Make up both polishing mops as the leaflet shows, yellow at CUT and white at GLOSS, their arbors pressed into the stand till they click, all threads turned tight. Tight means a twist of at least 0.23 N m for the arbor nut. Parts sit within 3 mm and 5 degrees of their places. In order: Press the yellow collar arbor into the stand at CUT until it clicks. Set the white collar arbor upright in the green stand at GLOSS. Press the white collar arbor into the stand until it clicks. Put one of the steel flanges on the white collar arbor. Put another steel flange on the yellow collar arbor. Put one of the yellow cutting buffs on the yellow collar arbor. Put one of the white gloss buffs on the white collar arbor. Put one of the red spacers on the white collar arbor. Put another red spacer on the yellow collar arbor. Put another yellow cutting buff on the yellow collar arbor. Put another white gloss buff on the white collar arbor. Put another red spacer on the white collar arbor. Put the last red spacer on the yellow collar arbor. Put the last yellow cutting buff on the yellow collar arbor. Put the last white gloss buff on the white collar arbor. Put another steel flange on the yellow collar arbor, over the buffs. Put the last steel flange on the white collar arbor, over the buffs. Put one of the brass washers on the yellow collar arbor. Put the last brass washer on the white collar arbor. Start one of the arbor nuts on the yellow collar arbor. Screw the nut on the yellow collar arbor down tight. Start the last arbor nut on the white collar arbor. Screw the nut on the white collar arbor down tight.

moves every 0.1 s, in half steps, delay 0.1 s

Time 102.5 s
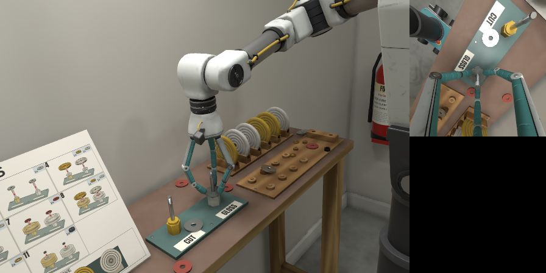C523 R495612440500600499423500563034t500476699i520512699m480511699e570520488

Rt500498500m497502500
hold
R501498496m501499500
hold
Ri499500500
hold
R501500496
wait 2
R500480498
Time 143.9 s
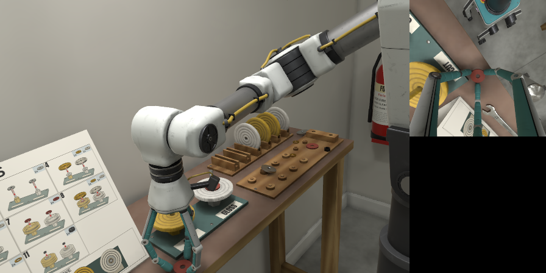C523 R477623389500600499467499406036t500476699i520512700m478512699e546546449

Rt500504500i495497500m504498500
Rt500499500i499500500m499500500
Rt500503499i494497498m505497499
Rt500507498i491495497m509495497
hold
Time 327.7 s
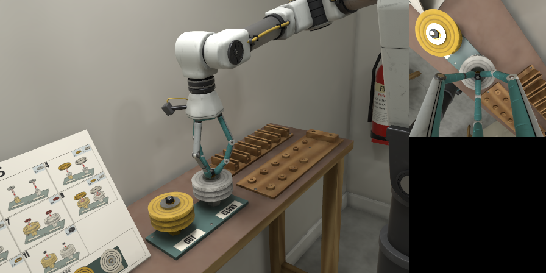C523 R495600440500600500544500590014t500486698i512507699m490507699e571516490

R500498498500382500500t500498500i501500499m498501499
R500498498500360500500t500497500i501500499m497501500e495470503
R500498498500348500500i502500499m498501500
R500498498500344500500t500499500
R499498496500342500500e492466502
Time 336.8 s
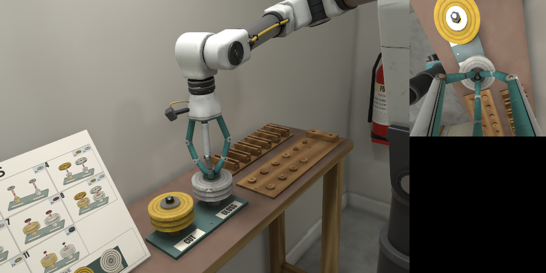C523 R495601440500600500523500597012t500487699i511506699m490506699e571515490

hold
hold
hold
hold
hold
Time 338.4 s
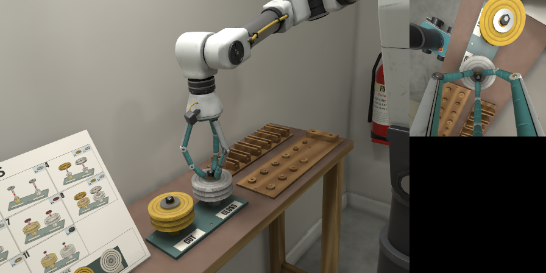C523 R495600440500600500428500569027t500481699i518510699m483510699e570510490

R499500496500342500500i499500500
R499498496500342500500
R500498498500340500500e494474499
R502498498500340500500
R500498498500340500500
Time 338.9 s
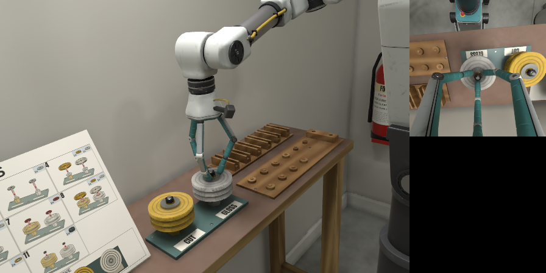C523 R495600440500600500409500458027t500480699i517510699m483510699e568504490

R500498498500342500500e496476499
R500498498500342500500
R500498498500342500500
R501500496500344500500t500502500i498499500m502499500e493476497
R501498496500350500500t500508500i493496500m507496500
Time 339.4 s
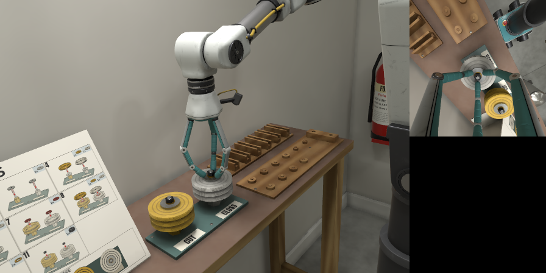C523 R495600440500600500483500401027t500480699i517510699m483510699e567500490

R499498496500364502500t500502499i498498499m502499499
R500498498500402502500t500507498i490494497m509495497
R500500498500452500500t500512496i485491494m516491494
R500500498500518500500t500514495i483490493m518490493
R499500496500574500500t500510497i488493495m514492495e502506502
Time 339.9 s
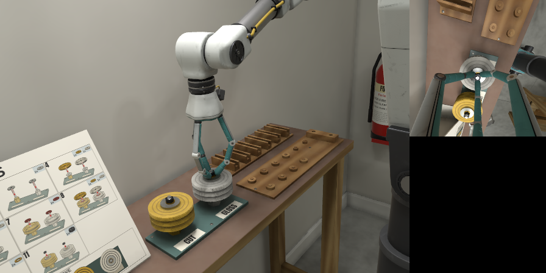C523 R495600440500600500550500413013t500487698i510506698m489507698e566497489

R499500496502618500500t500507498i490494497m511493496
R502500498502642500500i490494496m510493496
R502500498500652500500
R502500498500656500500i489495496e509524504
R500500498500658500500t500509497i488494495m512492495
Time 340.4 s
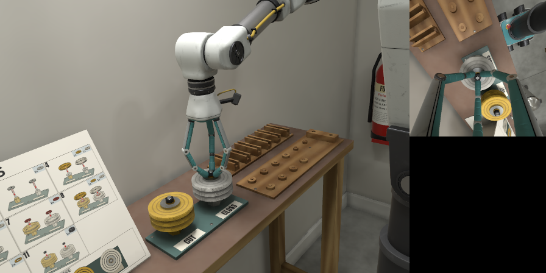C523 R495601440500600500473500404013t500487698i511506698m489507698e567500490

R500500498500658500500t500511496i486493494m514491494
R500500498500660500500t500512495i485491493m516490493e507520503
R502498498500660500500t500512496
R502498498500660500500
R502498498500658500500i484491493
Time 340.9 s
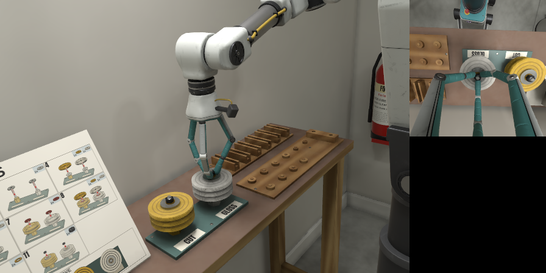C523 R495601440500600500401500490012t500488698i511506698m489507698e568505490

R500498498500658500500e508530500
R502500498500658500500
R500500498500658500500e508526500
R502500498500658500500
R502500498500658500500
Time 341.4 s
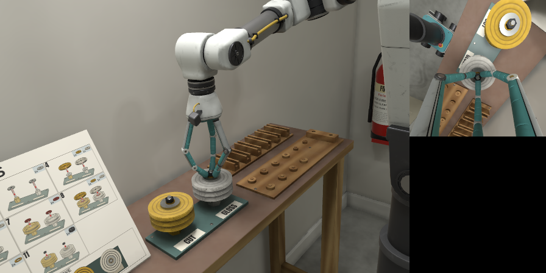C523 R495601440500600500435500576012t500488698i511506698m490507698e569510490

R502500498500658500500e508530498
R502500498500652500500
R501500496500638500500
R501500496500598500500
Ri483493494m514489494
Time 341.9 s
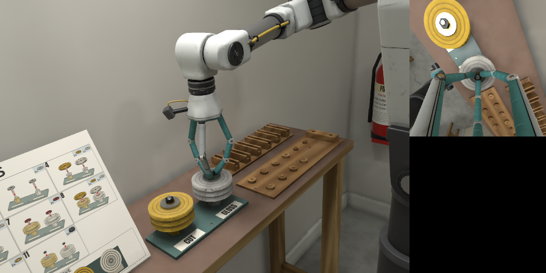C523 R495601440500600500531500595012t500487698i511506698m490507698e571516490

hold
hold
hold
hold
R501498496t500506498i491496497m508494497
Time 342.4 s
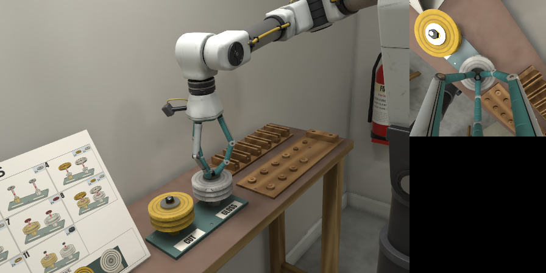C523 R495601440500600500545500589012t500487698i511506698m490507698e571518489

R501496496500494500500t500501500i500500501m500500501
R501496496500460500500t500499500i501500500m499500500e497482503
R500498498500420500500t500498500i501501500m499501500
R500498498500382500500i501500499m498501499
R498498498500358500500t500498500i501500500
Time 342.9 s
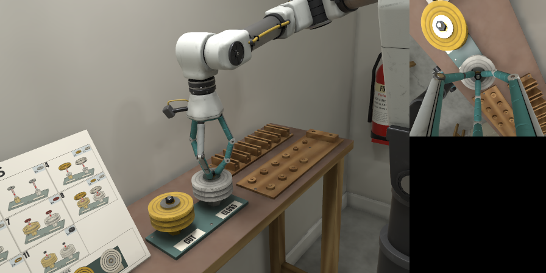C523 R495601440500600500523500597016t500485698i513508699m488507698e571516490

R499498496500348500500i501500500e492468502
R500498498500344500500
R499498496500342500500
R500498498500342500500i501500500m499501501
R500498498500342500500t500499500i502501500m498501501e492472500
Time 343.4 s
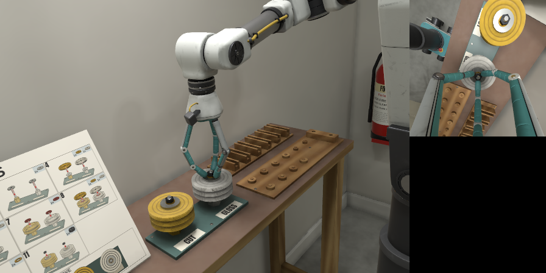C523 R495601440500600500421500561020t500484698i514508698m486508698e569509490

R500498498500342500500t500498501m498501501
R499498496500342500500t500498501i502501501m498501501
R499498496500340500500m498501501e494474499
R502498498500340500500t500499500
R502500498500340500500e494470499
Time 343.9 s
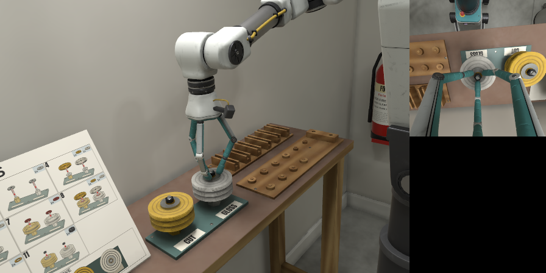C523 R495600440500600500405500469024t500482699i517509699m484509699e568505490

R500500498500342500500m499501500
R499500496500342500500
R499500496500342500500e493478497
R502500498500342500500t500502500i498499500m502499500
R502500498500350500500t500507500i496497500m507496500
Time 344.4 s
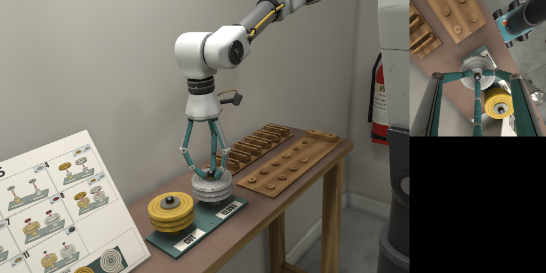C523 R495600440500600499494499400025t500481699i516510699m484509699e566499489

R502502498500364500500t500509500m508496500
R500502498500404500500t500504500i497497500m504498500e495488497
R500502498500444500500t500498500i496497500m499501500
hold
R501502496t500502500i499499500m503500500
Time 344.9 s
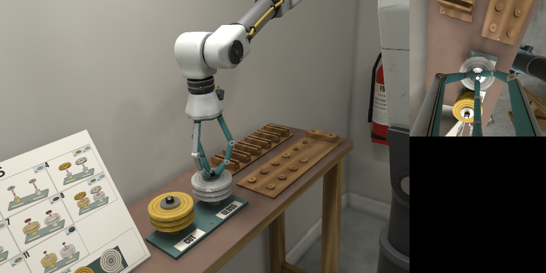C523 R495600440500600499554499416017t500484699i511507700m486507699e566496489

Rt500511497i490494496m513494496
Rt500519494i480488491m523488491
R499502496500502500500t500522491i473484487m527484487
R501502496500536500500
R501502496502584500500i473486487
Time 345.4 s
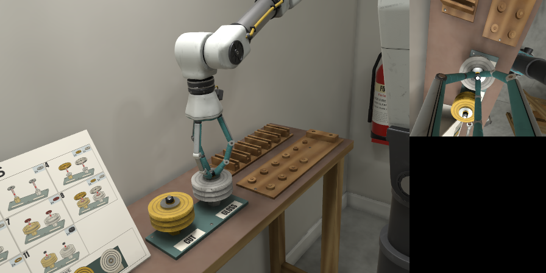C523 R495601440500600499554499416011t500488699i510505699m490507699e566496489

R501500496502616500500i474487488
R501500496500622500500m525483488
R501500496500616500500e509518504
R502500498500612500500
R500500498500610500500i473487487
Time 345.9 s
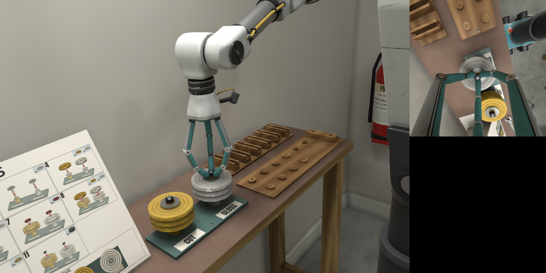C523 R495601440500600500487500401011t500488699i510506699m490507699e567500490

R499500496500608500500e505514503
R500500498502606500500
R500500498502606500500i474488488m524481488
R500500498502606500500
R500500498500606500500
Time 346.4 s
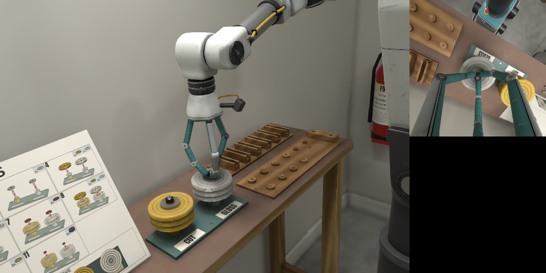C523 R495601440500600500419500441011t500488698i510505699m490508699e567503490

R500500498500606500500e507514503
R500500498500608500500
R500500498500608500500
R501500496500606500500i472490487m522480487
R500498498500480500500
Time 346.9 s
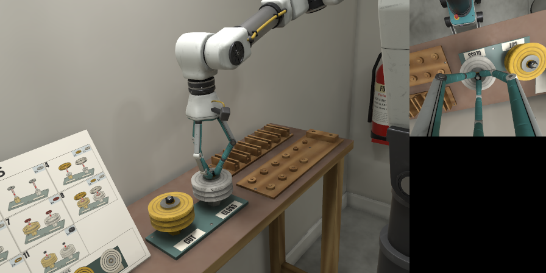C523 R495601440500600500400500502012t500488698i512504699m491509699e568505490

Ri470492488m520477488
hold
hold
Ri472488487m524481488
R500498498500500500500t501527488i465482481m533477481
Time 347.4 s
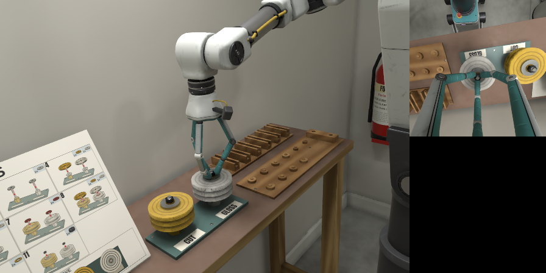C523 R495601440500600500401500486011t500488698i509507699m489506699e568506490

R500498498500510500500t501539480i452474468m547470468
R500498498500518500500t501539480i451473467m548470467
R500498498500522500500t501539480e500498500
R500498498500524500500t501538481
R500498498500526500500
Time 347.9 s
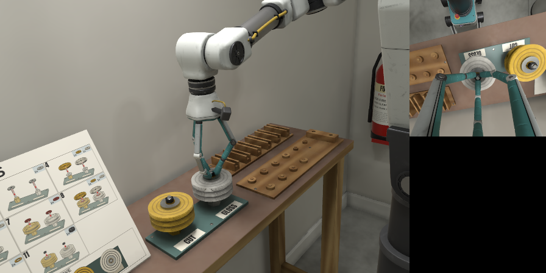C523 R495601440500600500400500496010t500489698i510506698m490507698e569506490

R500498498500526500500
R500498498500526500500t501538481i449475467m546468468
R500498498500526500500
R499498496500526500500t501538481i449477468m545467468
R499498496500526500500
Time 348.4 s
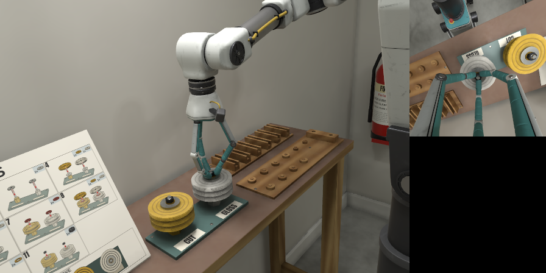C523 R495601440499600500401499513010t500489698i511504698m492508698e569507490

R499498496500526500500t501538481i447479467m543465468
R499498496500526500500
R499498496500526498500
R499498496500526498500
R499498496500528500500t501538481i446481467m541462468
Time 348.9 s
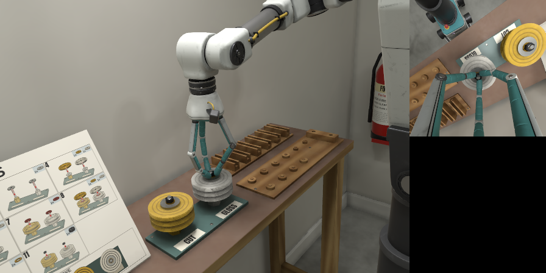C523 R495601440500600500405500530010t500489698i512504698m493509698e569508490

R499498496502526500500
R499498496502526500500t501538481i445482467
R499498496500526500500t501538481m541462468e500500500
R499498496500526500500t501538481i445482467m540461468
R500498498500526500500t501538481
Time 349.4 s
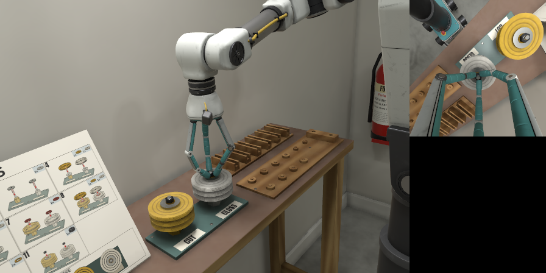C523 R495601440500600500411500545010t500489698i511504698m492509698e569509490

R500498498500526500500t502538481i445482467
R500498498500528500500t502538481i445483466m540461468
R500498498500528500500t502538481
R500498498500526500500t502538481i445483466m540461468
R500498498500524498500t502538481
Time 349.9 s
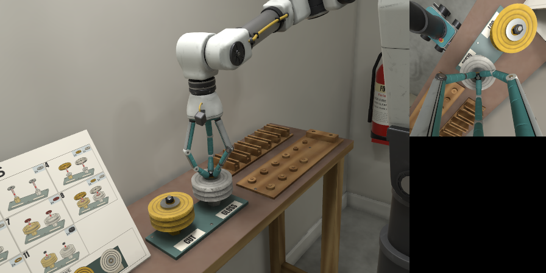C523 R495601440499600500421500561010t500489698i511505698m492508698e569509490

R500498498500522500500t502538481m540460468
R500498498500520500500t502538481i444484466
R500498498500518500500t502538481
R500498498500516500500t502538481m540459468
Rt502538481
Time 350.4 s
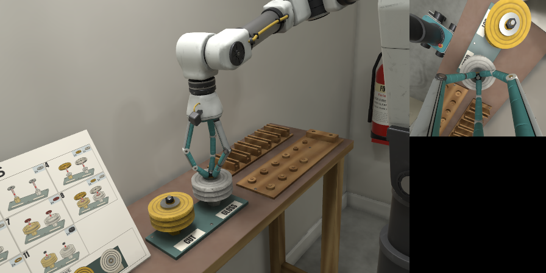C523 R495601440500600500429500571010t500489698i511505698m492508698e570510490

R500498498500510500500t502538481
R500498498500508500500t502538481i444484466
R500498498500508500500t502538481i444485466
R500498498500508500500t502538481m539458467
R500498498500508500500t502538481i443485466
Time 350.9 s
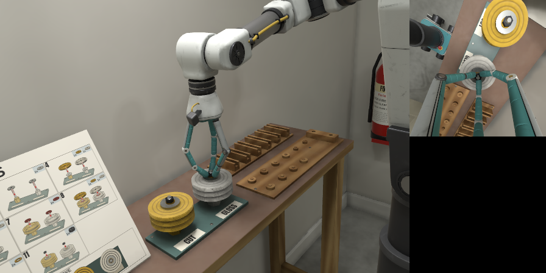C523 R495601440499600500433500574010t500489698i511505698m492508698e570511490

R500498498500508498500t502538481
R500498498500508498500t502538481m539457467
R500498498500508498500t502538481
R500498498500508500500t502538481i443486466
R500498498500508500500t502538481
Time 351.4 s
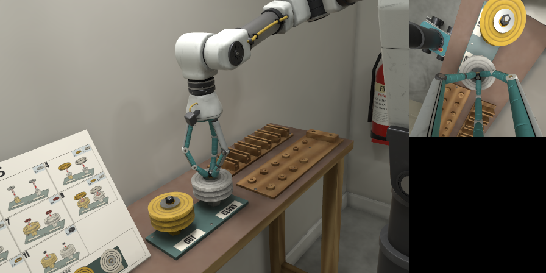C523 R495601440500600500436500577010t500489698i511505698m491508698e570511490

R500498498500508500500t503538481
R500498498500508500500t503538481m539456467
R500498498500508500500t503538481
R500498498500508500500t503538481m538456467e500494502
R500498498500508500500t503538481i443486465
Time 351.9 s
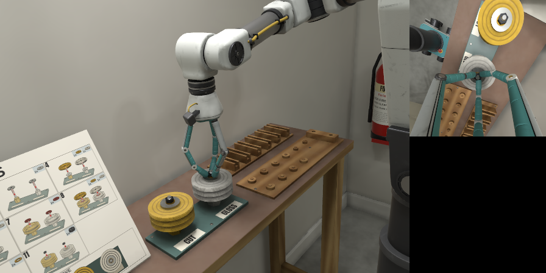C523 R495601440500600500438500579011t500488698i511505698m491508698e570511490

R500498498500508500500t503539481
R500498498500508500500t503539481i442487465
R502498498500510500500t503539481i444484465
Rt503538481m541459467
R497496497500508500500t500539480i476470479m549480470
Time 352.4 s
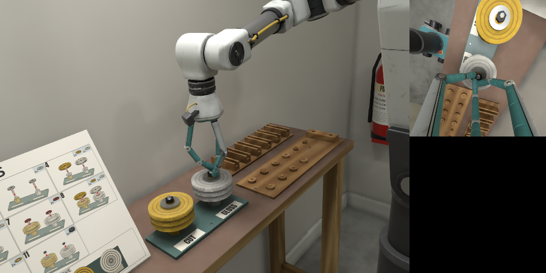C523 R497601438500600499442501582035t500499694i460497671m504470683e570511490

R486492511502508502500t500492505i546512527m484532516
R485496516502510502500t500485509i545514528m480534519
Rt500482510i538514520
R493506504500506500500t500486507
Rt500489505i518504508m502509502
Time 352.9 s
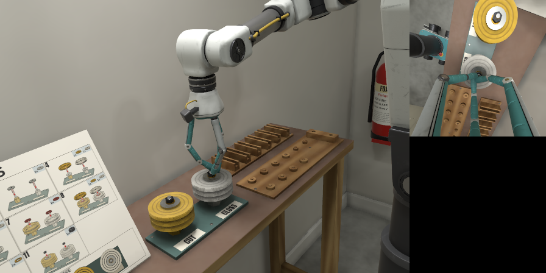C523 R495599440499600500446499584005t500491699i495501693m487499699e570510490

Ri519505508
R499514494i521507509m504503500
R497500497i523508510m504502499
Ri525509510
Ri527510510
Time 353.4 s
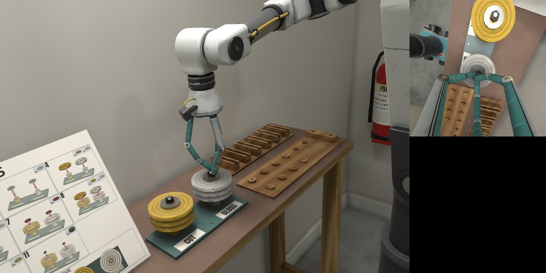C523 R495598441500600500447500585007t500485702i498500695m489505700e569510490

Rt500504498i528512510
Rt500507497i530513510
R497500497500500500500t500507497i532514510
R497500497i534515510
Ri535516510
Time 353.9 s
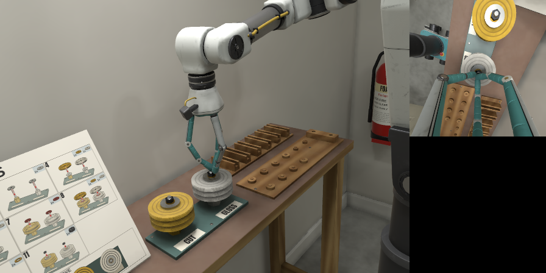C523 R496598441501600500447500585002t500489700i500500697m490505700e570509490

Ri535517510
Ri534517509m501500500
Ri500502499
Ri478491494
R502498498i476489494
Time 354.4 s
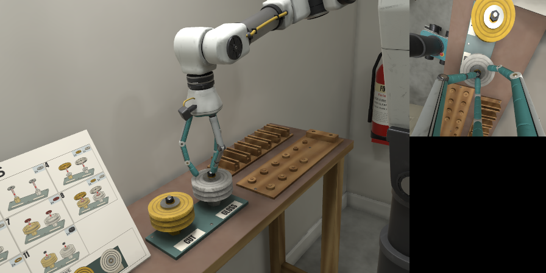C523 R495598441500600500447500585017t500490699i523512704m492505700e570509490

Ri485493496
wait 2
Ri498499499
Rt500495500i502502499m496502500
Rt500488500i508505499m491505500
Rt500485500i510506499m490506500
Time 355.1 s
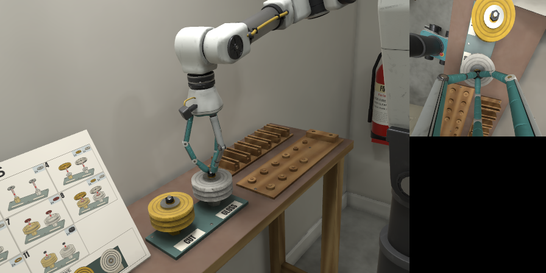C523 R495598441500600500447500585012t500487700i511506699m490506700e570509491

Rt500493500i507504500
Rt500499500i502501500
Rt500502500
R499498496
R497496495
R496494493500500502500
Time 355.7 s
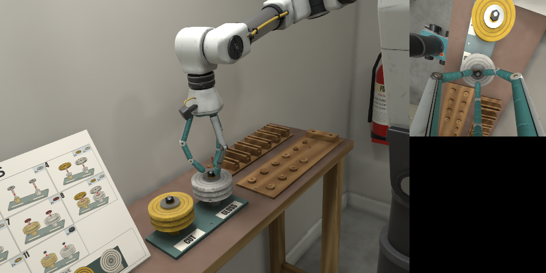C523 R495598441500600500447500585031t500478700i519511699m481511700e570509491

R497488495
R499484496
hold
hold
hold
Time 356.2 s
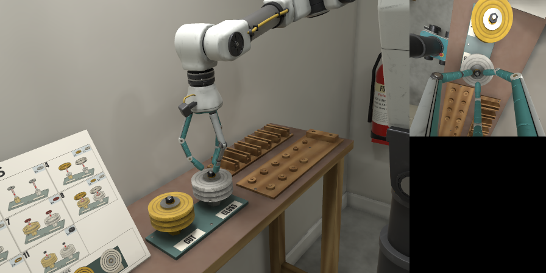C523 R495596441499600500447500585031t500478700i519511699m481511700e570508491

R499498496
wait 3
R501506494
R502514491
R502514491
hold
hold
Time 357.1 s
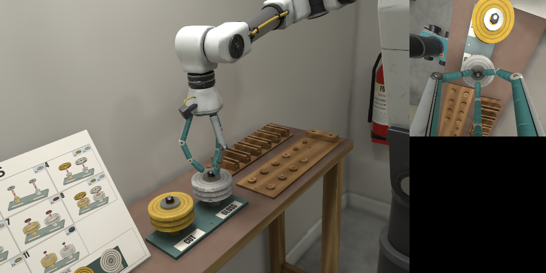C523 R495598440499600500447500585031t500478700i519511699m481511700e570510490

hold
hold
R500498498500458500500t500502499i498499499m503498499
R500500498500416500500t500510497i489493496m512493496
R500502498502374500500t500502499i498499499m503498499e496478501
